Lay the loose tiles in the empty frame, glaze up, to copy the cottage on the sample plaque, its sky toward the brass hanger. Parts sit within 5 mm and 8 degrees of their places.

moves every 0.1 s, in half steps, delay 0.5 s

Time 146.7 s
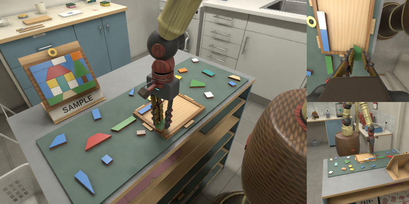C539 R504621371500600499576499435026e556462355

hold
R502498500
R502502500
R502508500
R504510500
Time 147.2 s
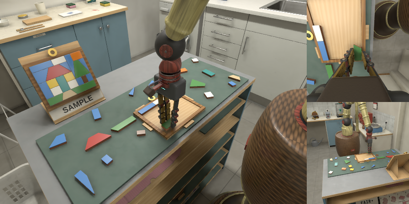C539 R509622374502600500568499426026e557462356

R504508500
R504506500
R502506500
R502504500
R502500498
R504498496500500500510
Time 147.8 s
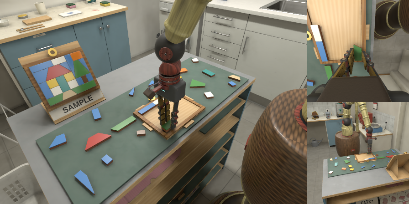C539 R509625374502600500568499426026e556463357

R504498496500500500505
hold
hold
hold
hold
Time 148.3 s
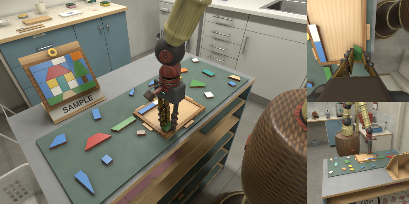C539 R509626373501600500568499426026e555464357

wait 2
R502488500
R502478500500500500504
R496466502500496500500
R484464507500490500500
R449468519500474500500
R414476529500456500500
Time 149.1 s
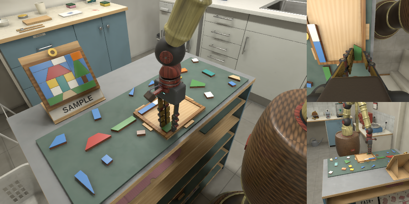C539 R510626373502600500568499426032e555464357

R387486537500444500500
R377492540500438502500
R377496540500438502500
R379494540500438502500
R377496538500436502500
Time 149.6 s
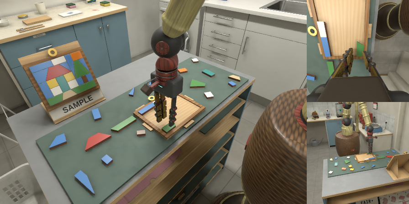C539 R505620374501600500573499432036e556461356

R377500540500436502500
R377508540500438502500
R381512539500440504500
R400512534502448504500
R422508525502458504500
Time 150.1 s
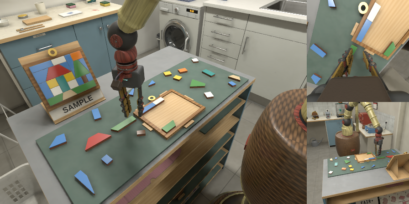C539 R475619384502600500597498478036e541471361

R455502515502474504500
R479500509500488504500
R496498504
hold
hold
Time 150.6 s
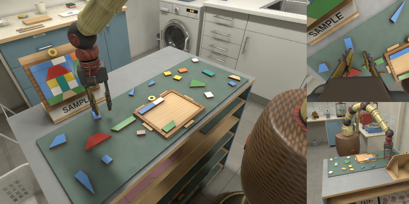C539 R444621394502600500595498530036e525490366

R502504500
R500514500
R502524502
R502528502500500500487
R504520500
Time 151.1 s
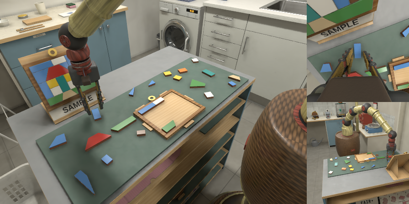C539 R437622396500600500591500541036e521495367

R504508498
R502496500
hold
hold
R502498500
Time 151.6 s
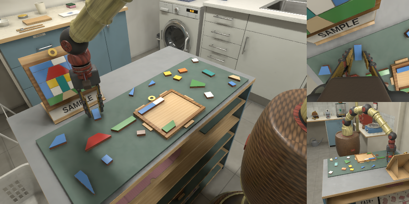C539 R437626396500600500591500541036e520498368

hold
hold
hold
R502488500
R504478500
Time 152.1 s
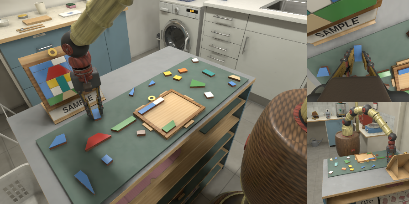C539 R437629396500600500591500541027e520499368

R510466499500498500500
R526462494500496500500
R559460486500492500500
R596462476500488500500
R622472470500482498500
R632480466500480498500
R635494464500480498500
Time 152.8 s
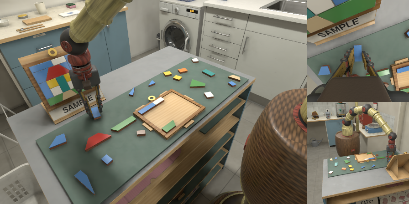C539 R437626396500600500591500542026e521497367

R635500464498482498500
R635510464498482496500
R628512468498482496500
R612514471500484496500
R590508478500486498500
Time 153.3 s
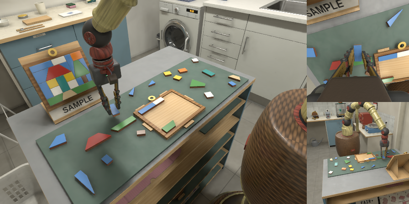C539 R457619391500600500586500551026e535478363

R555506485
R526502494
R508500501
R504498500500498500500
hold
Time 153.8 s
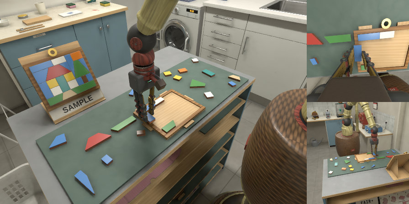C539 R490621382500600500577500564026e550466360

hold
hold
hold
hold
R502500500
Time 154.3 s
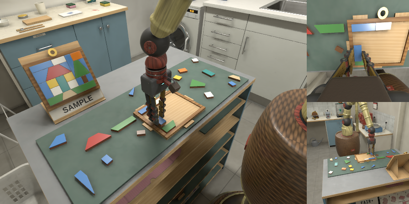C539 R499622380501600500574499568026e553465359

R502504500
R502506500
R502508500
R502508500
R504508500
R502506502
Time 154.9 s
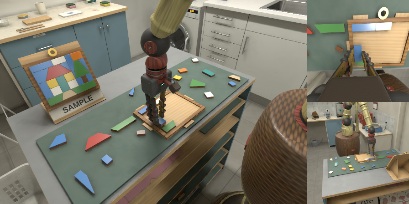C539 R499622379501600500573499568026e553465359

R502504502
R502502500
R502498496
R502498496500500500510
R502496496500500500505
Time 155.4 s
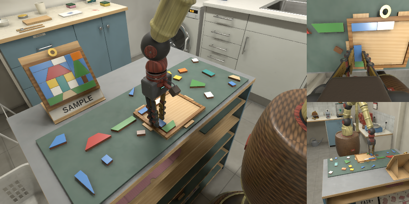C539 R499625379501600500573499568026e551466359

hold
hold
hold
hold
hold
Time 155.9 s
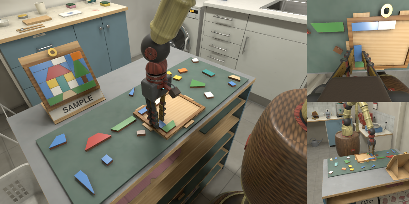C539 R499626379501600500573499568026e550467359

hold
hold
hold
R502488502
R504480502500500500520
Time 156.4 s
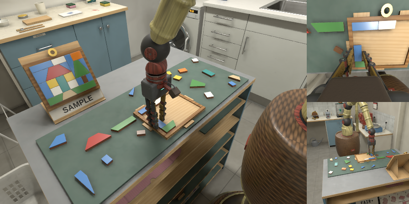C539 R499626379501600500573499568032e551467359

R505468508
R511464519500502500500
R521466553500506500500
R534478588500512500500
R543488615500514500500
R546494623500516500500
R548496627500516500500
R548496627502516500500
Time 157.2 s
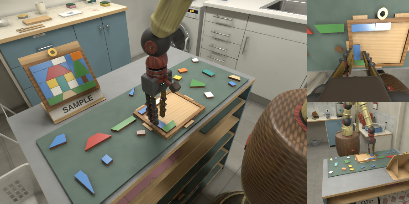C539 R500621380501600500574499568033e554464359

R550498625502516500500
R548498625502516498500
R550498627502516498500
R548498629502514498500
R548500627502514500500
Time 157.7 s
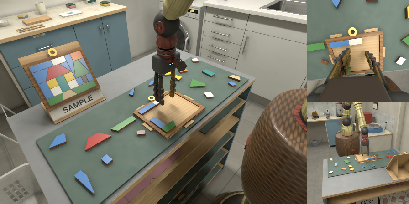C539 R508619404500600499580500560052e560464373

R548504625502516500500
R548508625502516500500
R546512621502516498500
R539512605502512498500
R529510580504510498500
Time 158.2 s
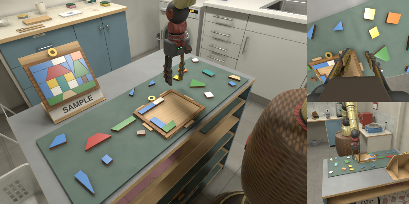C539 R521619439500600499588501547052e566468389

R517506547504506500500
R509502521
hold
R500498498
hold
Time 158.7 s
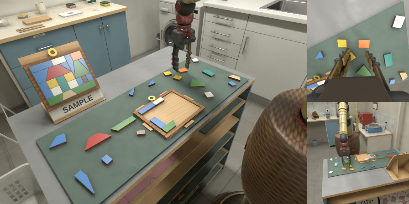C539 R531621467500600498593501536052e571478406

hold
hold
hold
hold
R500494494
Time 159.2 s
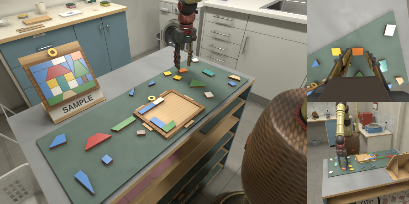C539 R534623476500600499594500533052e572480410

hold
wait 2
R500506498
R500514496
R500524496
R498524498500500500487
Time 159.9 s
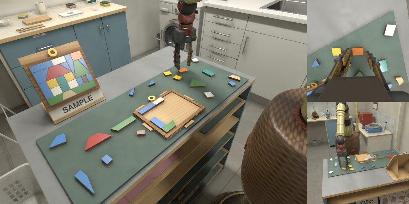C539 R534623476500600500594500533052e572480409

R500518498
R500508498
hold
hold
hold
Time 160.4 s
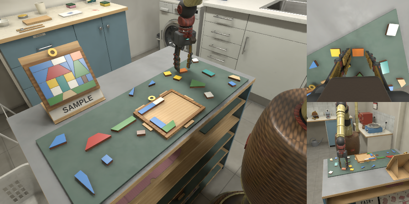C539 R534626476500600499594500533052e571482410

hold
hold
hold
R500488496
R500478496
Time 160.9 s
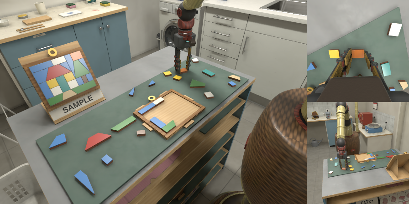C539 R534629476500600499594500533043e570484411

R499466490
R495462480500496500500
R483460449500488500500
R471464416500482498500
R463472393500478498500
R459484383500476500500
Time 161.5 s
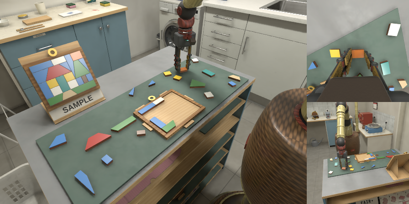C539 R534627476500600499594500533042e571483411

R461494383498474500500
R461500383498474500500
R461506383498474500500
R461512387498476502500
R466514402498478502500
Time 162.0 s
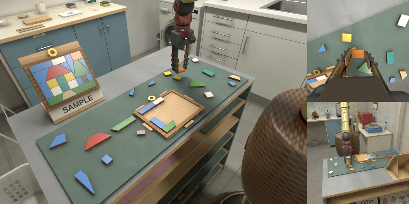C539 R528619458501600500589499545042e569474400

R475510424498484500500
R485504453498490500500
R493502478
R500500494498498502500
hold
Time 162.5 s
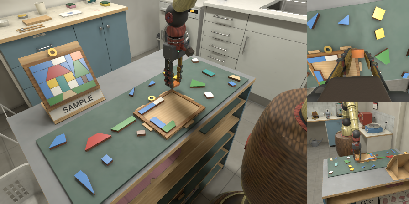C539 R518621430501600500577499563042e564468385

hold
hold
hold
hold
R502498502
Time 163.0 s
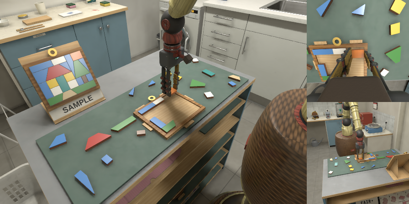C539 R515622421501600500573500568042e561467381

R504498502
hold
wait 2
R502498500
R500502500
R500506500
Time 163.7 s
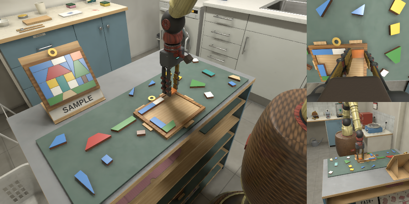C539 R515622422500600500573500568042e561468381

R500508498
R502508500
R502508500
R502508500
R502506500
R502502500
hold
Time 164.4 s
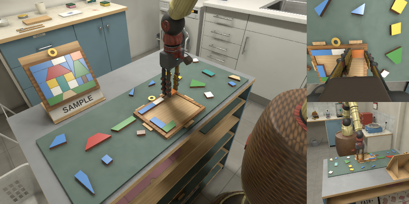C539 R515624421501600499573500568042e560469382

R502498502500500500510
R502498504500500500505
hold
hold
hold
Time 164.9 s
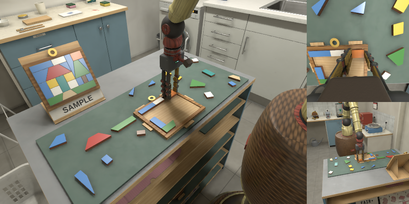C539 R515626422500600500573500568042e560470383

hold
hold
hold
R502488498
R504478498500500500489
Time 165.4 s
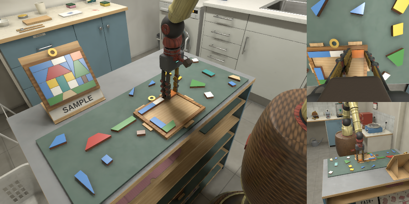C539 R515626422501600500573500568049e559470383

R510468503
R522464507
R553466521500498500500
R586474534500496500500
R611486543500494500500
R621494546500494500500
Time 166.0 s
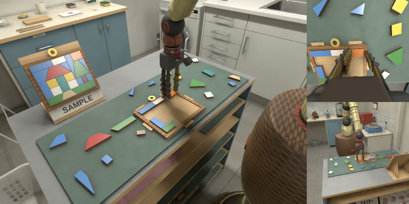C539 R515624422501600500573500568047e560469382

R623498548500494500500
R623498548500494498500
R623498546500494498500
R623498548502494498500
R625500546502494498500
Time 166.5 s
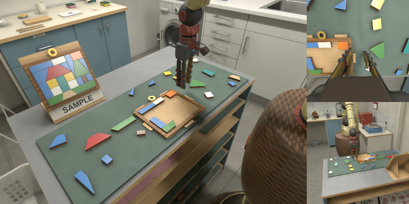C539 R530618428500600500571500570037e571463383

R625504546502494496500
R623510546502494496500
R617514546
R602514537500496498500
R580510529500496498500
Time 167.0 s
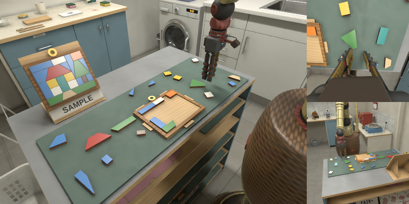C539 R560618440499600499568502574036e587461389

R549504517
R524502508
R508500501
R502498498
hold
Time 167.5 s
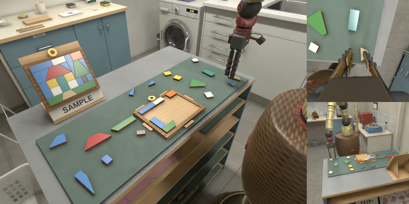C539 R591621452498600499564502577036e601463396

hold
hold
hold
hold
R498496496
